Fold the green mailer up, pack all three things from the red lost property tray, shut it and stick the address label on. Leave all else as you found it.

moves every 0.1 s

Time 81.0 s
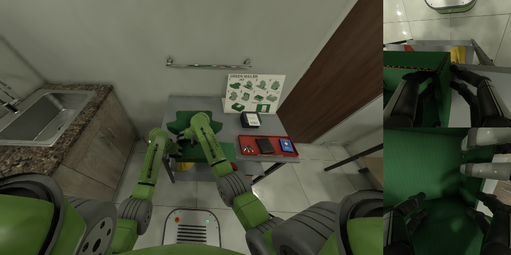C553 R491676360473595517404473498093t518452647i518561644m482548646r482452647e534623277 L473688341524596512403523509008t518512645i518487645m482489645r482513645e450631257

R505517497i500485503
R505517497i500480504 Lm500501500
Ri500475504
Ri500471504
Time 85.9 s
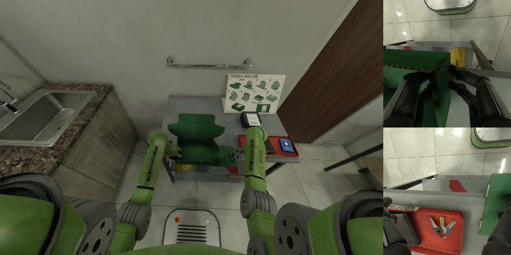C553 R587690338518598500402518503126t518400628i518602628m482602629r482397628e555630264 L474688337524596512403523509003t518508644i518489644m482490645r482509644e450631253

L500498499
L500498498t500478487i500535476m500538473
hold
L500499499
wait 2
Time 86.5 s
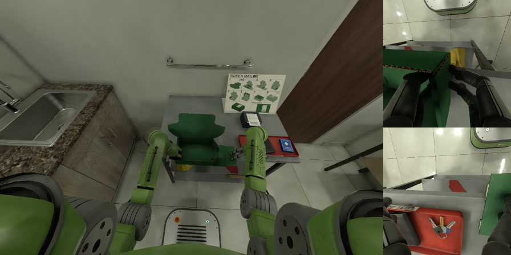C553 R587690338518598500402518503126t518400628i518601629m482602629r482397628e555630264 L474687337524596512403523509003t518508644i518489644m482490645r482509644e450631253

Ri500500499 Lt500487494i500521489m500523488r500479489
Lt500499499i500502499m500503499r500498499
Ri500501499 Lt500501500i500499500m500499500r500501500
Rm500501499 Lt500501500i500499500m500499500r500501500
Lt500501500i500499500m500499500r500501500
Lt500502500i500499500m500499500r500502500
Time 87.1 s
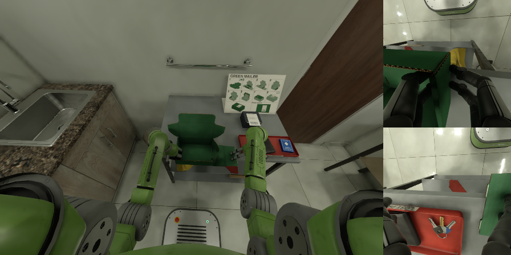C553 R587690338518598500402518503126t518400628i518602629m482602629r482397628e555630264 L474687337524596512403523509009t518511644i518486645m482487646r482511644e450630253

Lt500510501i500491501m500490500r500510501
Lt500514501i500485501m500485500r500515501
Lt500512502i500489502m500488501r500512502
Ri500501499 Li500495501m500494501
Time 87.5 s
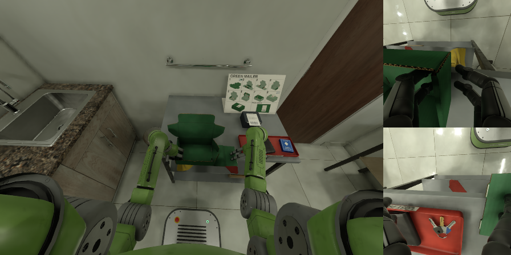C553 R587690338518598500402518503126t518400628i518602629m482602629r482397628e555630264 L474687337524596512403524509034t518524646i518474646m482475646r482524646e450630253

Lt500503501
Lr500501500
Lr500501500
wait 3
L500494501500500502500
L501482503500498505500
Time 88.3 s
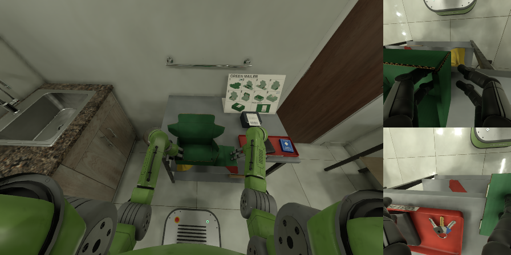C553 R587690338518598500402518503126t518400628i518603628m482602628r482397628e555630264 L474686338523597512403522509037t518527647i518473647m482473647r482527647e450630254

L502471504501496508500
L502467502501497509500
L501467500500498509500
L501467500500498508500
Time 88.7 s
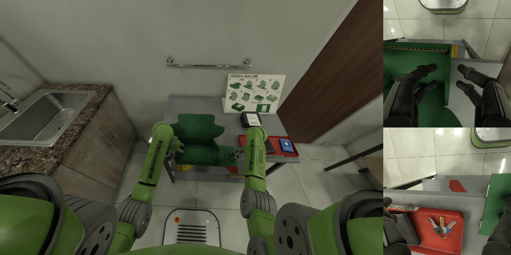C553 R587691338518598500402518503126t518400628i518603628m482602628r482397628e555630264 L474672338510599514401510505037t518527647i518473647m482473647r482527647e451626256

L501473500500499507500
L501486500
Ri500499500 L500496499
Ri500499500
